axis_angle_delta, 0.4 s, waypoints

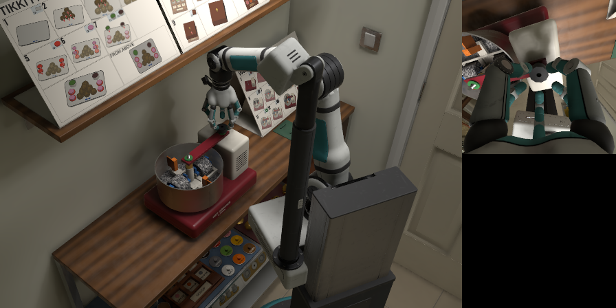R 499 171 1134, -1 -1 -100, -64 -77 1, 50, tips 0 -33 147, 32 -11 147, 20 26 147, -19 27 147, -32 -10 147. Base. Camera -832 675 2286, 68 -28 -68, -37 -93 0

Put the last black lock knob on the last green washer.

position: 0.0 0.0 0.3; rotation: -0.47 0.87 0.11 0.1; gripper: 5.0; thumb: 0.0 0.3 0.1; index: -0.2 0.1 0.1; middle: -0.1 -0.1 0.0; ring: -0.2 0.1 0.0; little: 0.2 0.0 0.1
base: 0.0 0.0 0.0
